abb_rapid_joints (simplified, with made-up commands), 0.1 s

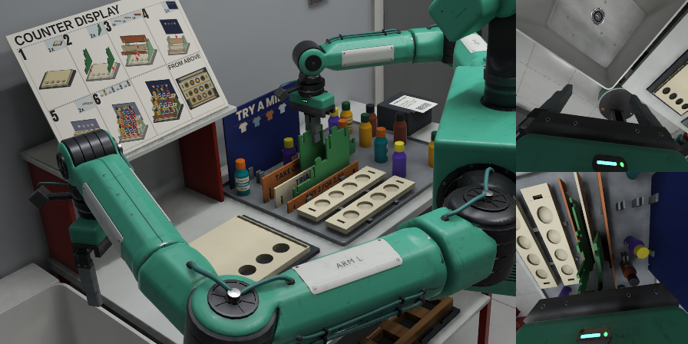R joints 78 77 -77 106 88 -92 -35, 515 -474 124, -1 0 -100, 90 -44 -1, 5. L joints 97 53 -82 92 -85 104 -140, 617 343 260, 0 0 -100, 0 -100 0, 110. Torso joints 635. Base. Camera 35 1181 939, 32 -83 -46, -94 -32 -8
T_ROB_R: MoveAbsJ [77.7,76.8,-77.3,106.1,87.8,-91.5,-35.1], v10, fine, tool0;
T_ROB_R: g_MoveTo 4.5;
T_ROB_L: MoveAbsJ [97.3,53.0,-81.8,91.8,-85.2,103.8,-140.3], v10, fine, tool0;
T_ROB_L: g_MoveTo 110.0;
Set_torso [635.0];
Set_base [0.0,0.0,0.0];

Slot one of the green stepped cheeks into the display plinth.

T_ROB_R: MoveAbsJ [81.2,76.6,-75.8,105.9,89.8,-96.1,-35.0], v200, fine, tool0;
T_ROB_R: g_MoveTo 0.0;
Set_base [0.0,-0.1,0.0];
